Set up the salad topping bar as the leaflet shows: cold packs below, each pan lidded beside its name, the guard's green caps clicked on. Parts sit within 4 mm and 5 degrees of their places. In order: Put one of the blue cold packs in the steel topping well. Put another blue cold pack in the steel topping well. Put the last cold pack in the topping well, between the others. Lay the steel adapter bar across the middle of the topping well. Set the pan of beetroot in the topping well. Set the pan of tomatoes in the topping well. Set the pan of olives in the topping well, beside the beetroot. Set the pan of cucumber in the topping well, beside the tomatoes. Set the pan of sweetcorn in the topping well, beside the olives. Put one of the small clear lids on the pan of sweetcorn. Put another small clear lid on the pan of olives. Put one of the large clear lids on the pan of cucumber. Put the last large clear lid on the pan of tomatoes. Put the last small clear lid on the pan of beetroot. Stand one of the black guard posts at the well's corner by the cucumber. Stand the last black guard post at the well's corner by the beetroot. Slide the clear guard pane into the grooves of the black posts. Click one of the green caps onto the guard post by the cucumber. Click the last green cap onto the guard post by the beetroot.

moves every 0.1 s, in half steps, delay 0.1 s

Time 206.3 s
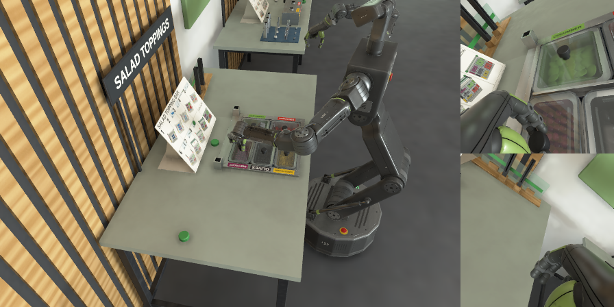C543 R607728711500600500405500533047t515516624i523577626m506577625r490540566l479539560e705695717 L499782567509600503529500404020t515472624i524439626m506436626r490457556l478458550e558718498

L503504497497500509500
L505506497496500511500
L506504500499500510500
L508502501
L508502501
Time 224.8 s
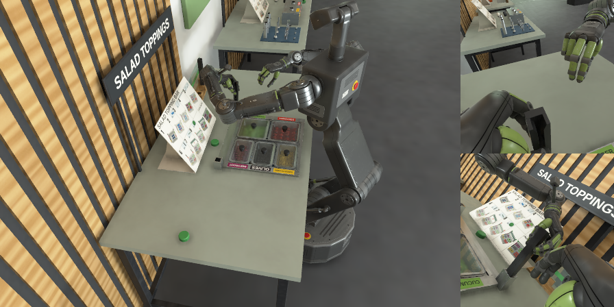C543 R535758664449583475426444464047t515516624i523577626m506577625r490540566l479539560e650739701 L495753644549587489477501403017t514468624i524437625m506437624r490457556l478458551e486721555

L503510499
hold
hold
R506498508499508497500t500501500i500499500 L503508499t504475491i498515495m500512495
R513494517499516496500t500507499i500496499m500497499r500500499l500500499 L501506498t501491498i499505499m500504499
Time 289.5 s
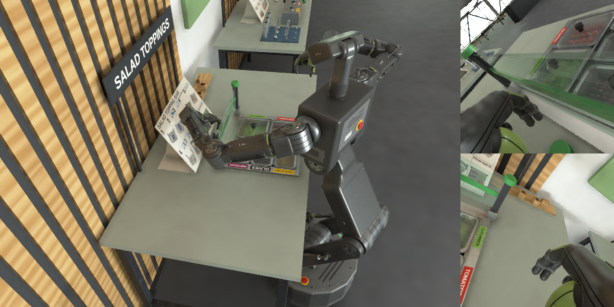C543 R582729639500600500417500556059t514510624i523584625m506584625r490541566l479539560e677699621 L466772583509599510433514427060t515491624i524416625m506416626r490460566l478461560e474727494

L501506498
L500524500
L499544502
L499556502501500498500
L500556500
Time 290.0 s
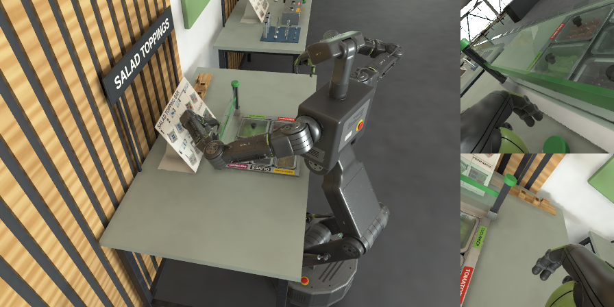C543 R582729639500600500417500556059t514510624i523584625m506584625r490541566l479539560e677699621 L466778584509599510433514427060t515491624i524416625m506416626r490460566l478461560e475730496

L501544498
L499528497
L501512498
hold
hold
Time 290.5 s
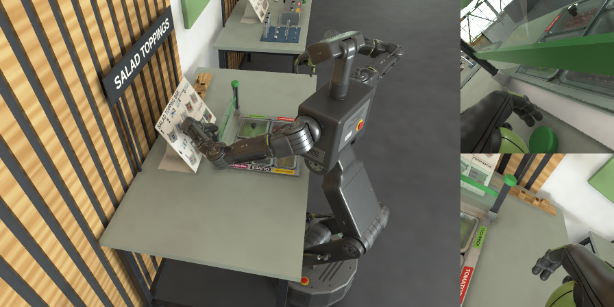C543 R582729639500600500417500556059t514510624i523584625m506584625r490541566l479539560e677699621 L466787584510599510433514427060t515491624i524416625m506416626r490460566l478461560e478734498

hold
Lt500489501i500510500m500510500
Lt500487501i500512500m500512500
Lt500487500i500512500m500513500
Lt500489500i500507500m500506500
L501502496t500501500i500505500m500501500
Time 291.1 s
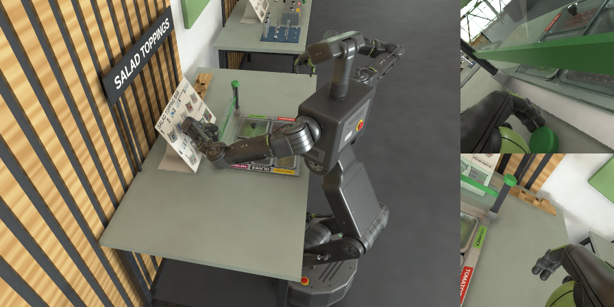C543 R582729639500600500417500556059t514510624i523584625m506584625r490541566l479539560e677699621 L466787584510599510433514427039t515481625i524427626m506427626r490460566l478461560e478734499

Lt501490498i499505499m500506498r500500499l500500499
Lt502476493i498511497m499513495r500500497l501500497
Lt504463487i498517495m499518493
L501496496i498517495r500500497
L501480496t503463487i498519495m500519493r500500497l501500498e494486494
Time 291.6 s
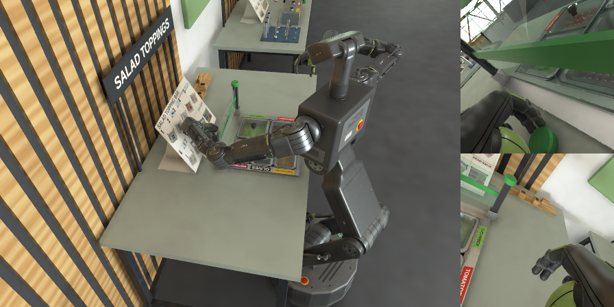C543 R582729639500600500417500556059t514510624i523584625m506584625r490541566l479539560e677699621 L466787584510599510433514427035t515479624i524429625m506429625r490460563l479461557e478734498

L496462494l501500498
L487452489502496501500r500500497l500500498
L477448480500492500500r500500497l500500498
L464440469500488500500
L456432460500484500500t504465488i497517495r500499498l500499498
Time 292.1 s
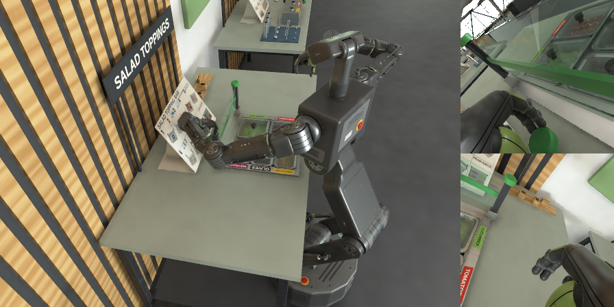C543 R582729639500600500417500556059t514510624i523584625m506584625r490541566l479539560e677699621 L462776581509599511436514424035t515479624i525430625m506429625r490460559l479461554e475730495

L460424451500482500500
L470418446501480498500
L480414441501478498500t503466488m499518494r500499499l500499499e488460429
L494416437500478500500
L509418436500478500500
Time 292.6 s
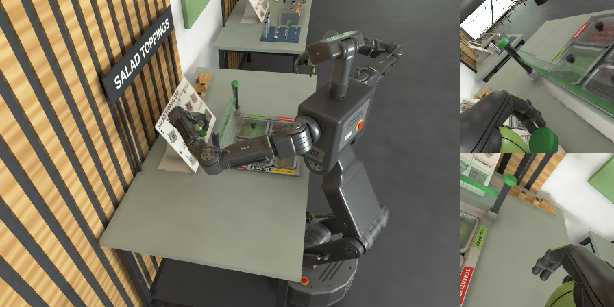C543 R582729639500600500417500556059t514510624i523584625m506584625r490541566l479539560e677699621 L454755567507599512451514414035t515479624i524430625m506429625r490459557l478459552e471721479

L520420433500476500500t503466489r499499499l500499499
L527424431500476500500
L533432433500478500500t503467489m500517494r499499499
L535440440501482498500i498516495r500499499
L532452449501484498500t503468490
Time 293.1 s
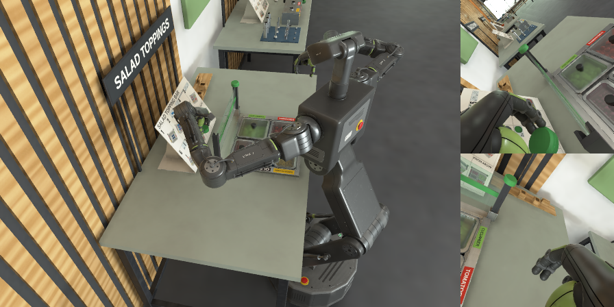C543 R582729639500600500417500556059t514510624i523584625m506584625r490541566l479539560e677699621 L460736549504599514471514405035t515479624i524430625m506429625r490458556l478458551e474712455

L523464461500488500500
L515478473500492500500
L508490488
hold
L500498500
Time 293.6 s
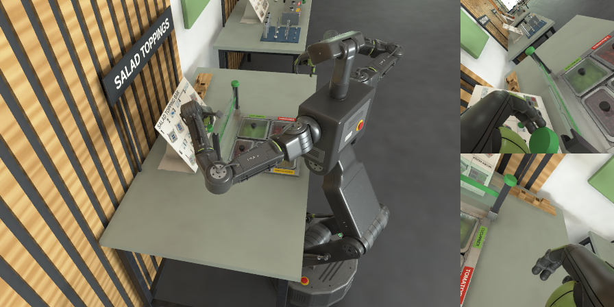C543 R582729639500600500417500556059t514510624i523584625m506584625r490541566l479539560e677699621 L465730542503599514479515403035t515480624i525430625m506429625r490457556l478458551e479707444

hold
L504498499497500501500
L510500501491502501500
L517500506484502503500
L522500510477500507500
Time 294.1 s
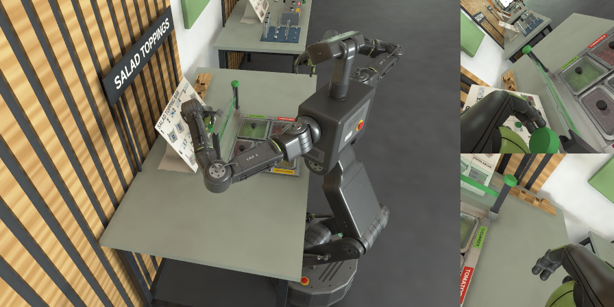C543 R582729639500600500417500556059t514510624i523584625m506584625r490541566l479539560e677699621 L466730542503599510478510403035t515480624i525430625m506429625r490457556l478458551e478707446

L526500511472500508500
L527500509474502508500e482486542
L523502508478502508500
L518506504484500505500
L512512502491500501500
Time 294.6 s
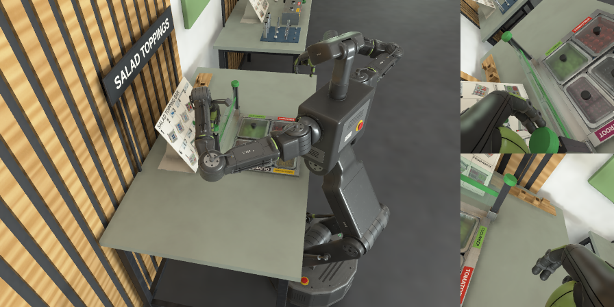C543 R582729639500600500417500556059t514510624i523584625m506584625r490541566l479539560e677699621 L471731544496599487477487404035t515480624i525430625m506429625r490457556l478458551e473705456

L504522499496500501500
L501524496
L501518492
L498510487
L497504484
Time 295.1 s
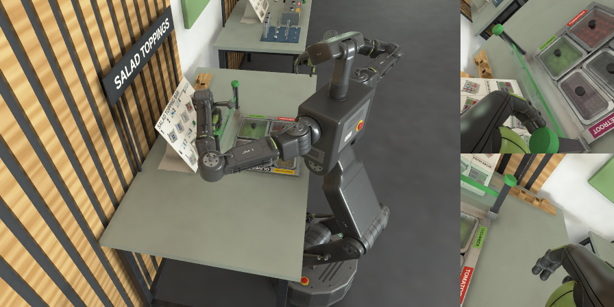C543 R582729639500600500417500556059t514510624i523584625m506584625r490541566l479539560e677699621 L472736544495599484478483404035t515480624i525430625m506429625r490457556l478458551e473707458

L498500482503500499500
L498498487506500500500
L497498489509500499500
L499500489514500496500
L498500487518500496500
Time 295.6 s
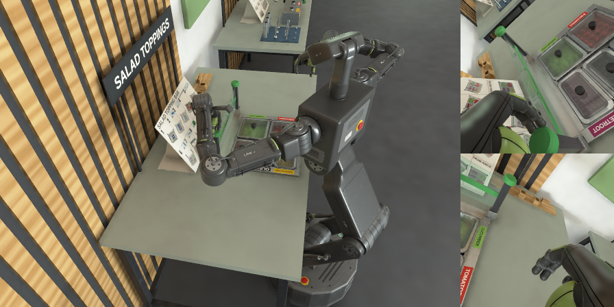C543 R582729639500600500417500556059t514510624i523584625m506584625r490541566l479539560e677699621 L471737541496599489477489403035t515479624i525430625m506429625r490457556l478458551e475707453

L498500487518500496500
L497500489518500496500
L497500489518500496500
L497502489518500498500
L498502493513500498500
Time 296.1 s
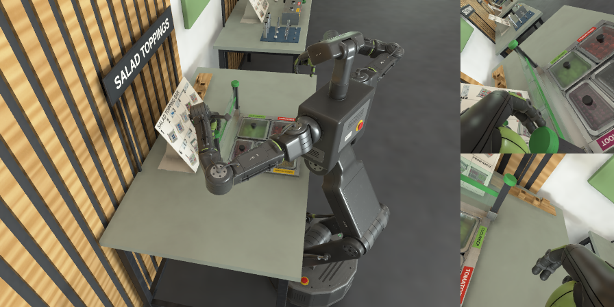C543 R582729639500600500417500556059t514510624i523584625m506584625r490541566l479539560e677699621 L471737541500600507477507403035t515479624i525430625m506429626r490457556l478458551e479707443

L499502497509500497500
L501504503
L504506508503500499500t503467489i497517495
hold
hold
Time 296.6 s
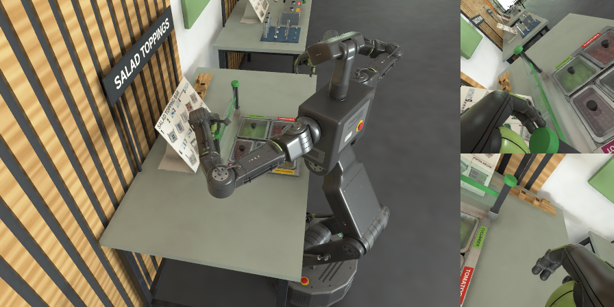C543 R582729639500600500417500556059t514510624i523584625m506584625r490541566l479539560e677699621 L471739542502599514477514404035t515479624i524430625m506429626r490457556l478458551e481707441

hold
hold
L501506498
L501516498
L501522498
L501528498t503466488i497518495m499518493
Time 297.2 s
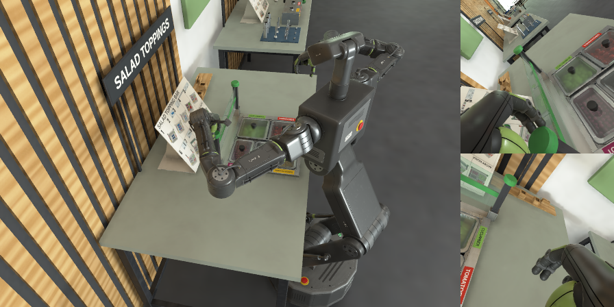C543 R582729639500600500417500556059t514510624i523584625m506584625r490541566l479539560e677699621 L472739542502599514477514404035t515479624i524430625m506429625r490457556l478458551e481708441

Lt503464488m499519493
L499526497t503464487
Li498518495
hold
L499522497
L499514497
L499502497
L499492497
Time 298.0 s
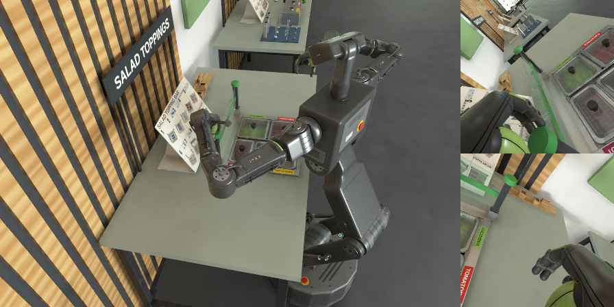C543 R583729639500600500417500556059t514510624i523584625m506584625r490541566l479539560e677699621 L472740542501599514477514404034t515479624i524430625m505429625r490457556l478458551e481708441

L498484499
L500484500
L503488499
hold
hold
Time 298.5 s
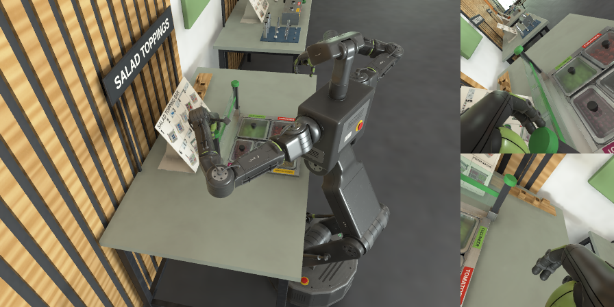C543 R582729639500600500417500556059t514510624i523584625m506584625r490541566l479539560e677699621 L471738542502599513477513404035t515479624i524430625m505429625r490457556l478458551e481708441

hold
L501502498
L501508498
L503508499
hold
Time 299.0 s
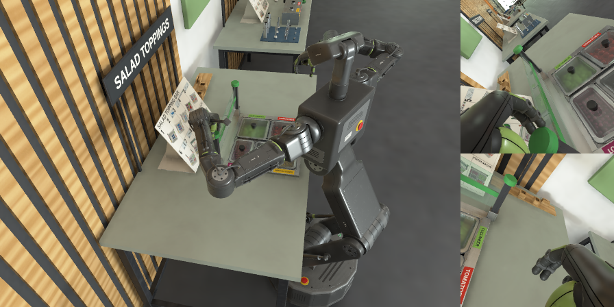C543 R582729639500600500417500556059t514510624i523584625m506584625r490541566l479539560e677699621 L471739542502599514477514404035t515479624i524430625m505429625r490457556l478458551e481708441

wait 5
L501500498
hold
hold
Lt502481496i499509498m500510497
Lt500501500i500501500m500501500
Lt500502500i500498500m500498500
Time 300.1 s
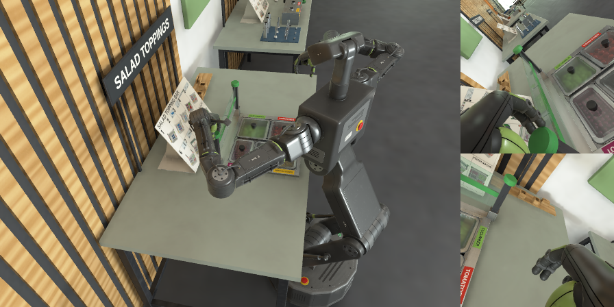C543 R582729639500600500417500556059t514510624i523584625m506584625r490541566l479539560e677699621 L471739542502599514477514404035t515480624i524430625m505429626r490457556l478458551e481708441

Lt500503500i500496500m500496500
Lt500508500i500489500m500489500r500501502l500501501
Lt500511500i500485500m500487500r500503503l500500503
Lt500507500i500491500m501491500r500502506l500501504
Lt500502500i500497500m501497500r500501504l501502506
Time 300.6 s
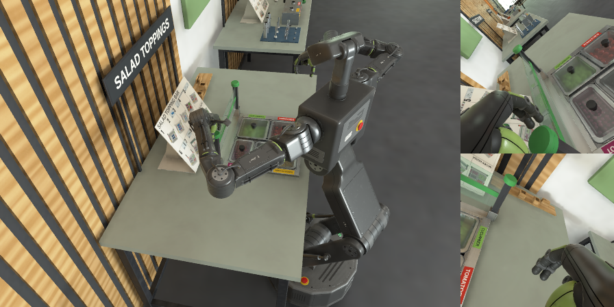C543 R582729639500600500417500556059t514510624i523584625m506584625r490541566l479539560e677699621 L471739542502599513477514404058t515490624i524417625m505417626r490459558l478459553e481708441

Lr500500503
Lr500500502l500501502
L500488500r500500502l500500502
L500470500r500500502
L500450500r500500502
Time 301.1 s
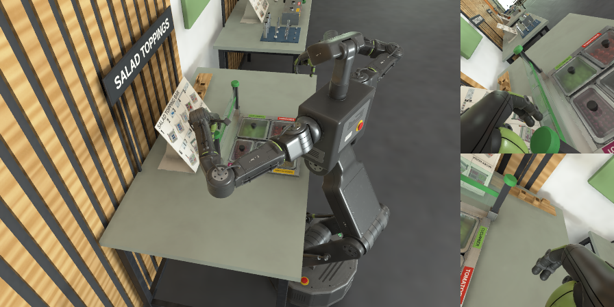C543 R582729639500600500417500556059t514510624i523584625m506584625r490541566l479539560e677699621 L471738542502599513477514404059t515490624i524416625m506416626r490460563l478461558e481708441

L500434500497500501500r500500502l501500501
L499420504494500500500r500500502
L495408509491500501500e473476548
L492408512489500503500
L492416512487500502500
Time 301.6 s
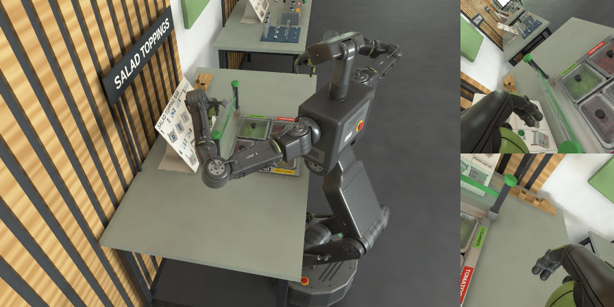C543 R582729639500600500417500556059t514510624i523584625m506584625r490541566l479539560e677700621 L470718543501600509477509403059t515490624i524416625m506416626r490460566l479461559e477705448

L495432509487500500500
L496448507491500501500
L497468503496500501500
L499486497497500501500
L501496496
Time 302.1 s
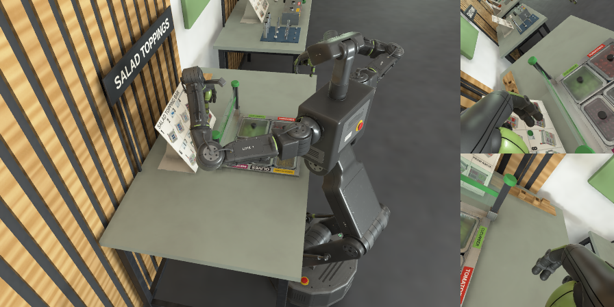C543 R582729639500600500417500556059t514510624i523584625m506584625r490541566l479539560e677700621 L469704545501600500477500403059t515490624i524416625m506416626r490460566l479461559e472698461

hold
hold
hold
hold
hold
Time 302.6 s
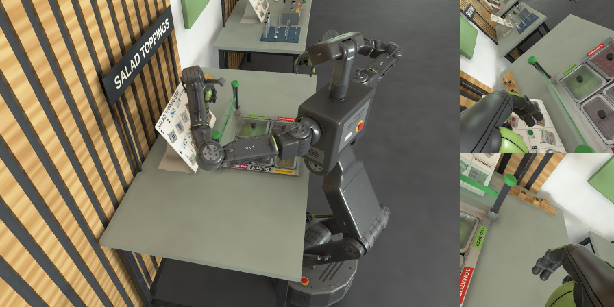C543 R582729639500600500417500556059t514510624i523584625m506584625r490541566l479539560e677700621 L469704545500600500477500403059t515490624i524416625m506416626r490460566l479461559e472698461

hold
hold
hold
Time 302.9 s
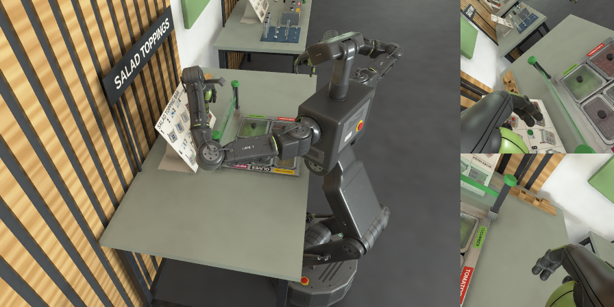C543 R582729639500600500417500556059t514510624i523584625m506584625r490541566l479539560e677700621 L469704545500600500477500403059t515490624i524416625m506416626r490460566l479461559e472698461

L501498498
done
